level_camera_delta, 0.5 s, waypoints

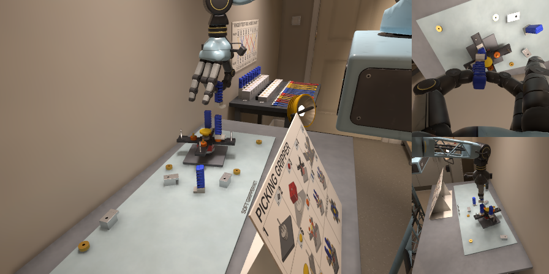R 34 234 866, -1 100 0, -65 0 -76, 18, tips 0 -24 158, 30 102 174, 0 18 160, -30 99 175. Camera 505, -2 43 90, 100 4 0

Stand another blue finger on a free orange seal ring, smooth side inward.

R442521475499583500485t500503499i500506495m500495498r500500500
